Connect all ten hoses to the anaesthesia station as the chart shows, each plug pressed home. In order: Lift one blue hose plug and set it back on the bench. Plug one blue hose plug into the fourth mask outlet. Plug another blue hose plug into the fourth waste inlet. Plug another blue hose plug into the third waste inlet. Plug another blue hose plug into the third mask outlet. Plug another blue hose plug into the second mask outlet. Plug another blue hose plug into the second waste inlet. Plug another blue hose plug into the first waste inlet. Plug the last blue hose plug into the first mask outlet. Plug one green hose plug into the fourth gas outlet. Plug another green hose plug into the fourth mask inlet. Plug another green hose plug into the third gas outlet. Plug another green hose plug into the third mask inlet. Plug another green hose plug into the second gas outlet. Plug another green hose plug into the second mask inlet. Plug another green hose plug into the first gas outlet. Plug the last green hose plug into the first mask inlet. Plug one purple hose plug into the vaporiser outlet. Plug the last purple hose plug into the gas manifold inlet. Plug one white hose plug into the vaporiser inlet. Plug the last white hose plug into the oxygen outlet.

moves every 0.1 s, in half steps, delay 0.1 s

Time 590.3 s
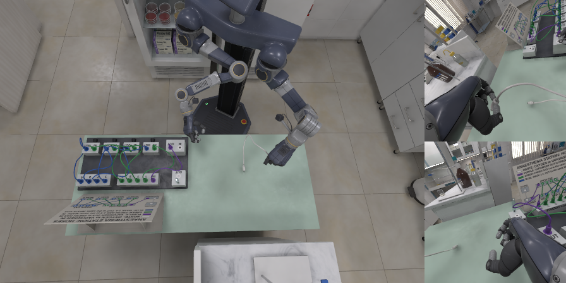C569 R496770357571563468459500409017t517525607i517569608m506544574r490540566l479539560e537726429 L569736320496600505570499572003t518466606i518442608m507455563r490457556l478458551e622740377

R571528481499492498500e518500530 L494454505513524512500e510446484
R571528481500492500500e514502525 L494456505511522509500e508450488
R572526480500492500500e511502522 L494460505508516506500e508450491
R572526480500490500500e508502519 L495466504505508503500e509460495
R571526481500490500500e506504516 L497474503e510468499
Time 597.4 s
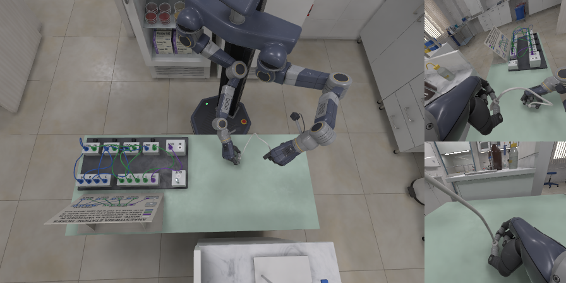C569 R547801337566572478478491403003t517534606i519558609m507545563r490543556l478542551e538746445 L567726321488598518584500555003t518466606i519442608m507455563r490457556l478458551e635695388

Re469552519
Re465550517
Re462550514
Re459546511 L500498503
R498498501e458542507
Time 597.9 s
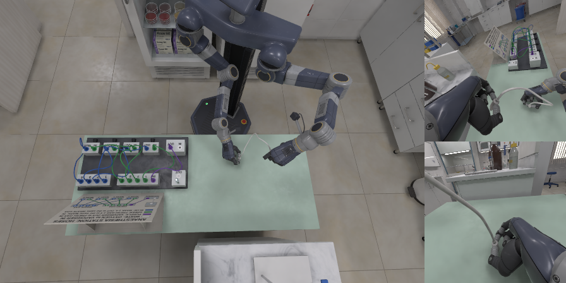C569 R547801337566572478478491403003t517534606i519558609m507545563r490543556l478542551e529760450 L567726321488598518584500555003t518466606i519442608m507455563r490457556l478458551e635695388

R498498501497500500500e457538505
Re456536504
Re455532499
Re455528497
Re456524495
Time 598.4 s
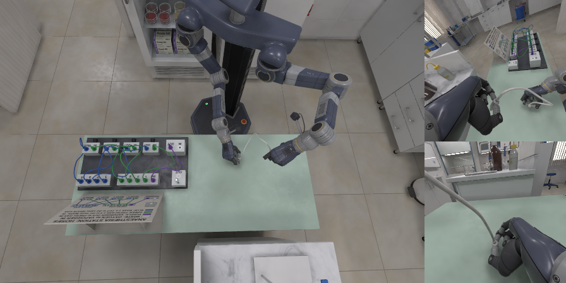C569 R547801337565572477478490403003t517534606i519558609m507545563r490543556l478542551e517771452 L567726321488598518584500555003t518466606i519442608m507455563r490457556l478458551e635695388

Re458522494
R500498503e458520491
Re460516490
Re462512490
Re464512489
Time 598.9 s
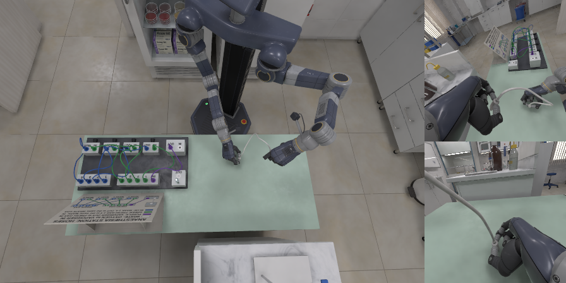C569 R547801337565572477478490403003t517534606i519558609m507545563r490543556l478542551e505777451 L567726321488598518584500555003t518466606i519442608m507455563r490457556l478458551e635695388

R500490503e468508488 L494500500501498502500
R500464503e484502487 L482500492505494503500
R498438501500502500500t503515493i504482486e502496487 L470504484507490505500
R498416501502504499500 L459506477508486506500
R500402503502506499500 L452508472511484509500e480498467
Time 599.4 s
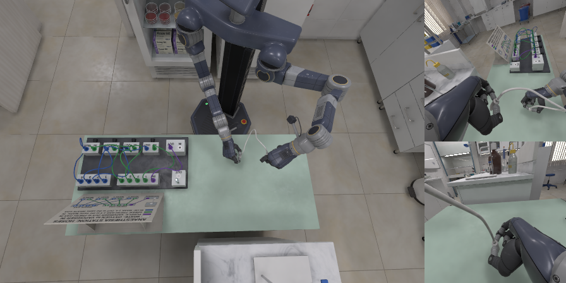C569 R547792337565572477476490403003t518533606i518558609m507545563r490543556l478542551e499778448 L562726318485596521580500560003t518466606i519442608m507455563r490457556l478458551e633695385

R500396503500508500500 L450508469512484511500
R494398500500510500500 L450506469512484511500
R480404496500514497500 L451508471516484515500
R460416490500520497500 L451508471518482521500
R436438481502528496500 L451508471518482521500e478522469
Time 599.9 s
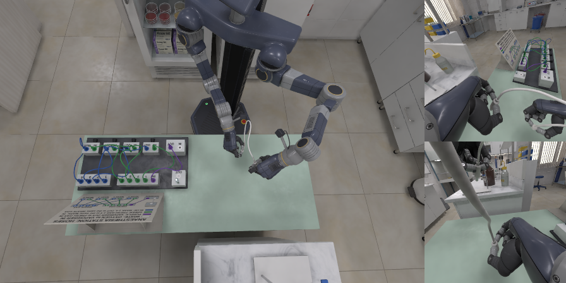C569 R544765336563571470466491406003t518533607i518558608m507545563r490543556l478542551e505774442 L548729309469590531570499571003t518466606i519442608m507455563r490457556l478458551e627696375

R418460475502532496500 L451508471515484521500e477520470
R408482473502532496500 L451508471515484521500e477528470
R407494472500532497500 L451508471515482521500e478526474
R407498472500532497500 L450508472513482521500
R407500472500534497500 L450508472511484519500t501494498
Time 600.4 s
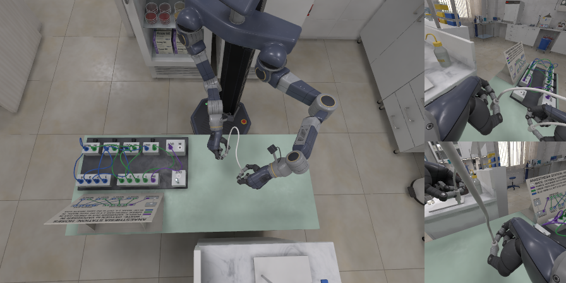C569 R520758328554570453439494421003t518533607i518558608m507545563r490543556l478542551e507770437 L534731301446575538558500582003t518466606i519442608m507455563r490457556l478458551e621703367

R409498470499534496500 L451506471511484519500
R407498472499532496500e500484479 L451508471510482518500
R407498472499532496500 L451508471507482518500
R408500473499534496500 L450508472506482516500t501493497
R407500472499534496500 L450508472505482512500t501494498e472510479
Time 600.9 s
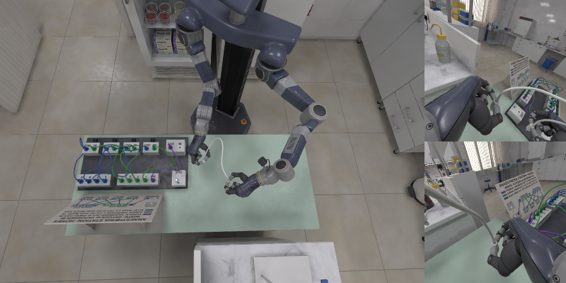C569 R493758318540568438417497444003t518533607i518558608m507545563r490543556l478542551e506768432 L519733292428560535544500590003t518467606i519442608m507455563r490457556l478458551e614710361

R409500470497534497500 L451508471502484509500e469502479
R407502472499534498500 L451506471501484507500
R415514475497532497500 L451506474501482504500t500493497
R433542481497528497500 L450506472500482500500
R454568487499522498500 L450506472499482496500t500492497i501509494
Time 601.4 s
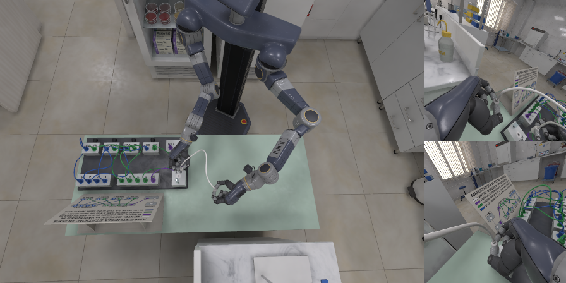C569 R468761310521566427404499472003t518533607i518558608m507545563r490543556l478542551e503763423 L505736283420554525529500596003t518467606i519442608m507455563r490457556l478458551e606712356

R478586495499512498500 L450506472499482496500t501493497i501508494
R494586502499506498500t501518490i504483489 L457506474499484498500t501491496i502510493
R500568506 L466504482498488501500t501489495i502511492
R501542504 L478502490500492503500t501493497i502508495e478496493
R500518503 L490500498500496503500e489498496
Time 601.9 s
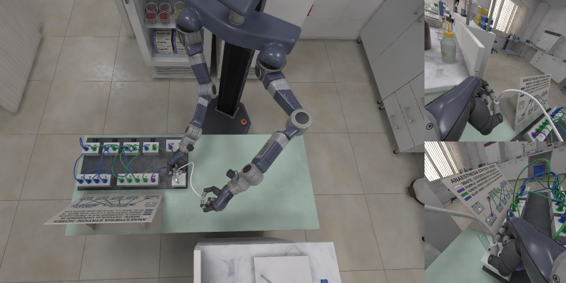C569 R464782309515565426402500480003t518533607i518558609m507545563r490543556l478542551e499767427 L493738275418555514516500599003t518467606i518442607m507455563r490457556l478458551e595708351

R500504503
hold
R500498503
L500496503
hold
L500496503
L498496504
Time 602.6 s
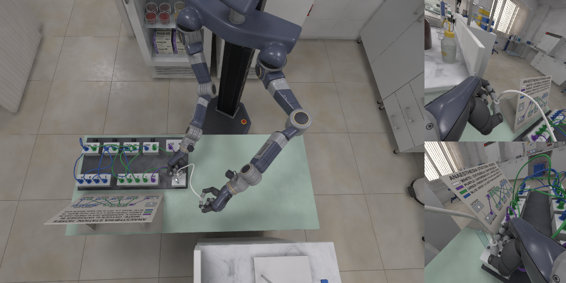C569 R464783309515565426402500480003t518533607i518558609m507545563r490543556l478542551e499767428 L493738274417555513515500599003t519467606i520442607m507455563r490457556l478458551e594707351

L498496504
hold
hold
R495506504501500502500
R494514505503500503500
R495514504
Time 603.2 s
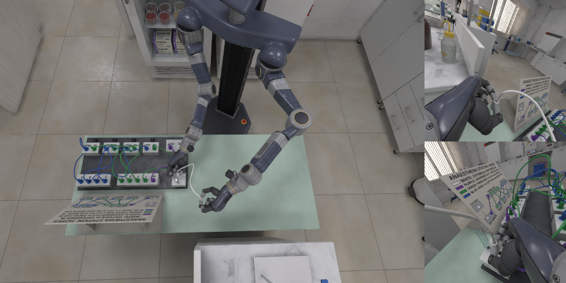C569 R463784309515566426402500480003t518533607i518558609m507545563r490543556l478542551e499767428 L493738274417555513515500599003t519467606i520442607m507455563r490457556l478458551e594707351

R497508503
R498508501
R500510503
hold
hold
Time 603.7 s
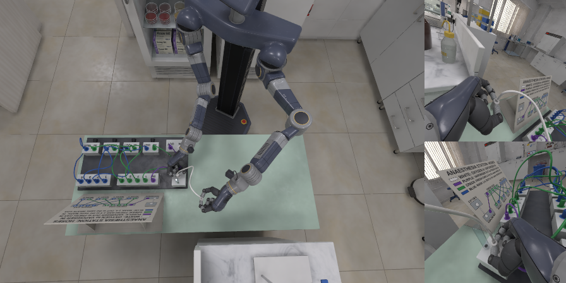C569 R463787309514566426402499480003t518534607i518558609m507545563r490543556l478542551e498768428 L493738275417555513515500599003t519467606i520442607m507455563r490457556l478458551e594707351

hold
hold
R500504503
R500506503
hold
hold
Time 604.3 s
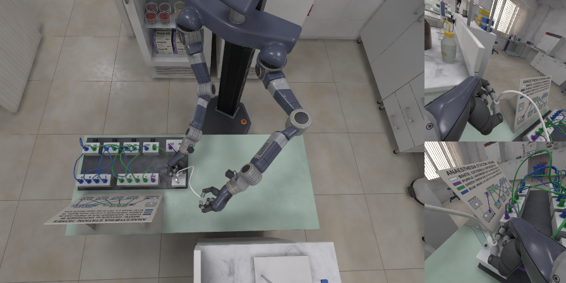C569 R463787309514566426402499480003t518533607i518558609m507545563r490543556l478542551e498768428 L493738275417555513515500599003t519467606i520442607m507455563r490457556l478458551e594707351

R500506503505498503500t502516491i504483490
R500506506511498504500t501514492i503485491
R500504506513500502500t501512493i503487492
R501504504511502501500t501511494i503488493
Rt500511495i502489494
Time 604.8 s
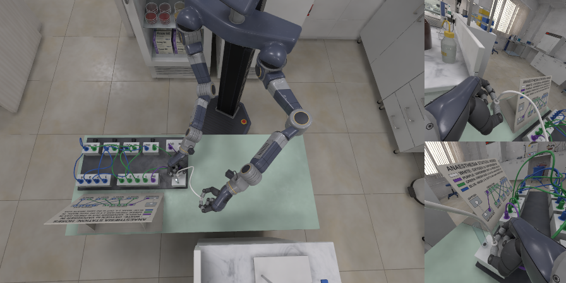C569 R463788309513571431402498480003t518533607i518558609m507545563r490543556l478542551e498767427 L493738274417555513515500599003t519467606i520442607m507455563r490457556l478458551e594707351

R500504506503500500500t500510496
Rt500509496i498491494
hold
Ri501490494
hold
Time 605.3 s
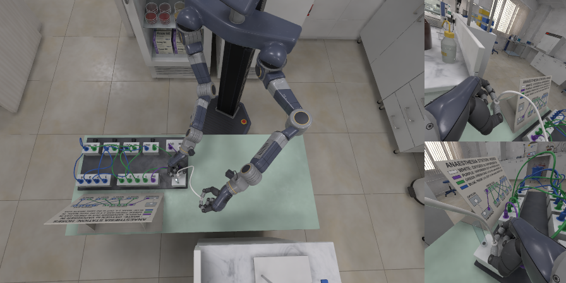C569 R463788310513573433402499480003t518534606i520558609m507545563r490543556l478542551e498766426 L493738274417555513515500599003t519467606i520442607m507455563r490457556l478458551e594707351

Rt501511495i501488493
R501502502t502516491i504483489r500500501l500500501
Rt502518490i504481488
R501510502
R503518503t502519489r500500499
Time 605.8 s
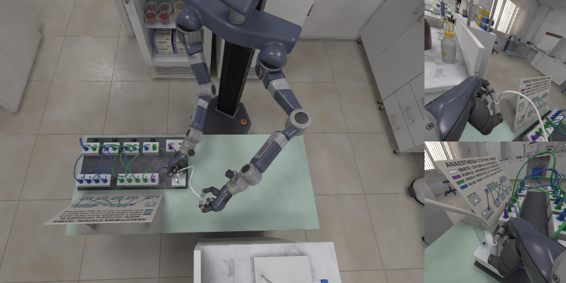C569 R463788309513573433402499480003t518534606i518558609m507545563r490543556l478542551e498766426 L493738275417555513515500599003t519467606i520442607m507455563r490457556l478458551e594707351

R501524504l501500499
R503528503
R503528503
hold
R503514503
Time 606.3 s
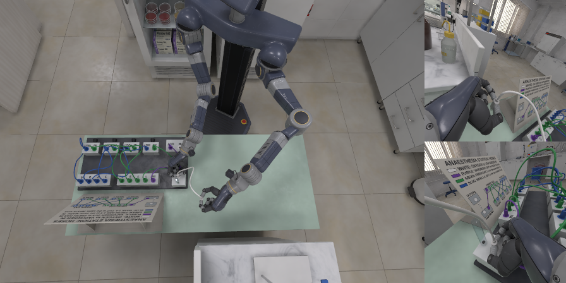C569 R463790309512572432402498480003t519534606i518558609m507545563r490543556l478542551e498766426 L493737275417555513515500599003t519467606i520442607m507455563r490457556l478458551e594707351

R503508503
R503506503
hold
hold
R501502502t501518490i504482488
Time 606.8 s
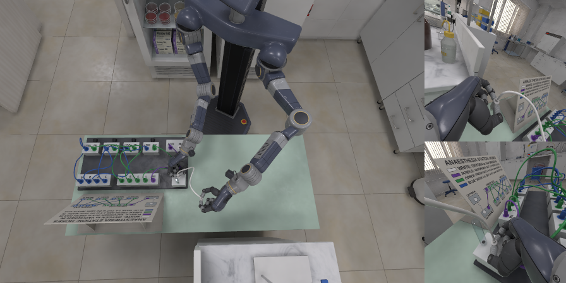C569 R463790309512573433402498480003t519534606i518558609m507545563r490543556l478542551e498766426 L493738275417555513515500599003t519467606i520442607m507455563r490457556l478458551e594707351

R501498502t500512495i502488492m500499503r500499502l500499501
Rt499502499i500501497m500500506r500499503l501498505
R501496504t498495500i499508499m500498508r500499506l501497506
R499486514t499493500i499510499r500499506l501498507
R495478522t499492501i499509500m500500502e511506507
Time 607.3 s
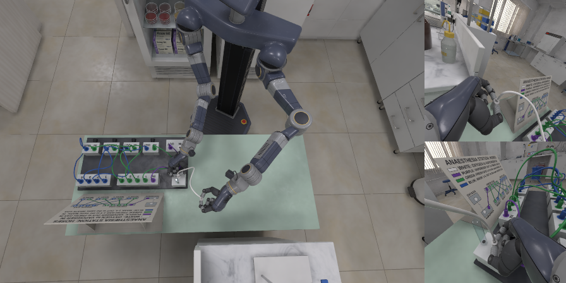C569 R463789310513573433402499480006t518532606i518562608m507543570r490541560l479539555e498766426 L493738274417555513515500599003t519467606i520442607m507455563r490457556l478458551e594707351

R496484517i500504500m500501504l500500503
R498494507t500499500i500500499r500500503
Ri500499500r499500504
Ri500499500r499500504
Rr499499503
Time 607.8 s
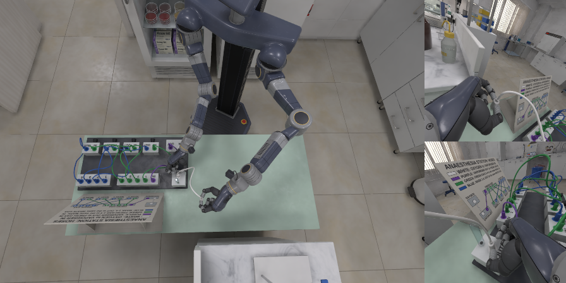C569 R463787312513573433402499480014t517527606i517568607m507544574r490541566l479539559e500767428 L493738274417555513515500599003t519467606i520442607m507455563r490457556l478458551e594707351

hold
R498494507m499500500
R496478520
R495456531500498500500r501500500
R494430529
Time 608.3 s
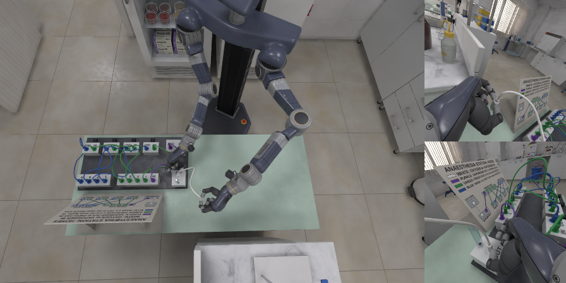C569 R462784315513573433402499480014t517527606i517567608m506544575r489540568l479539559e500768428 L493738274417555513515500599003t519467606i520442607m507455563r490457556l478458551e594707351

R494422521500496500500r501500499
R498450510m501500500 Le499520498
R498484504r500500498e500494494 Le497538500
Re502500496 Le496544498
Le496546501
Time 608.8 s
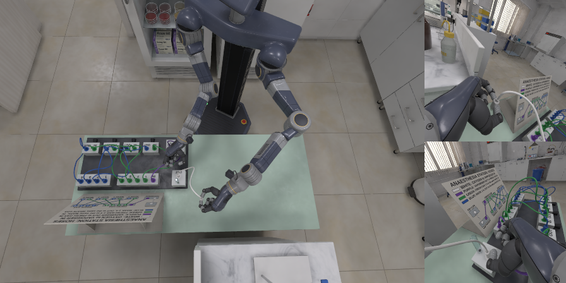C569 R462772318514573433402499478014t517527606i517567608m506544575r491540567l479539559e501766428 L493738274417555513515500599003t519467606i520442607m507455563r490457556l478458551e594711351

L498496504e490548501
Le486550502
Le484548503
Le479550503
Le474550504
